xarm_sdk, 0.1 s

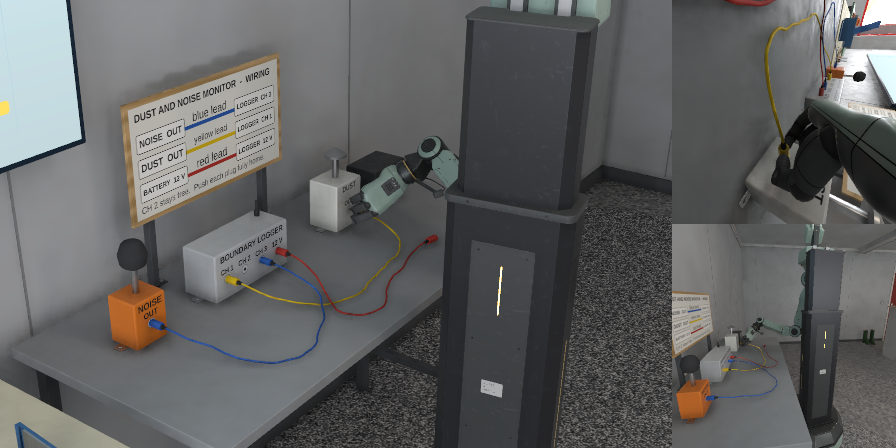R 275 528 47, 21 78 -60, -98 13 -18, 4, tips 23 39 128, 25 70 131, 8 55 76, -14 52 67. Base. Camera -1868 -476 1120, 81 40 -42, 45 -90 0
arm.set_servo_cartesian([275.3, 527.9, 47.4, -163.5, 51.6, -84.6])
arm.set_gripper_position(27)
arm.move_thumb(22.6, 39.4, 128.3)
arm.move_index(24.6, 69.9, 130.8)
arm.move_middle(8.1, 54.5, 75.8)
arm.move_ring(-13.6, 51.6, 66.5)
base.move(0.0, 0.0, 0.0)

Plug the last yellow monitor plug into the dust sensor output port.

arm.set_servo_cartesian([277.2, 537.7, 47.3, -163.5, 51.6, -84.6])
arm.set_gripper_position(0)
arm.move_thumb(23.6, 48.4, 124.4)
arm.move_index(26.2, 60.9, 125.8)
arm.move_middle(8.1, 54.5, 75.0)
